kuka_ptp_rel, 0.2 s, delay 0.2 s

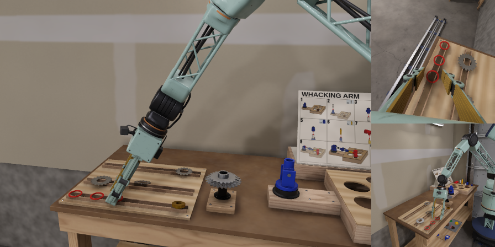R joints -64 47 97 58 22 87, 341 904 39, -13 49 -86, 97 25 0, 61. Torso joints 37. Base. Camera -468 508 519, 94 19 -27, 20 -98 1

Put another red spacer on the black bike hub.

PTP_REL {A1 -0.01, A2 -0.04, A3 0.07, A4 0.10, A5 -0.02, A6 -0.08}
GRIP(7.8)
